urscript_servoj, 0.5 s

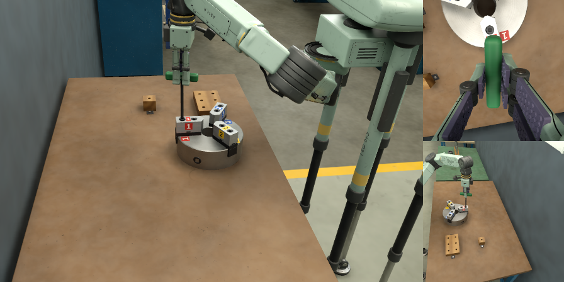R joints -59 113 63 105 60 107 139, 633 -2 1070, 0 0 -100, 26 97 0, 17. Torso joints 617. Base. Camera 745 1013 1544, -16 -82 -55, -99 16 5
servoj([-1.0300, 1.9725, 1.1026, 1.8330, 1.0388, 1.8757, 2.4179])
rq_move(219)
set_torso([0.617])
set_base([0.000, 0.000, 0.0000])

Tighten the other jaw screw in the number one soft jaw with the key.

servoj([-1.0840, 2.0559, 1.1534, 1.8347, 0.9757, 1.7927, 1.3365])
rq_move(255)
set_base([0.000, 0.000, 0.0001])
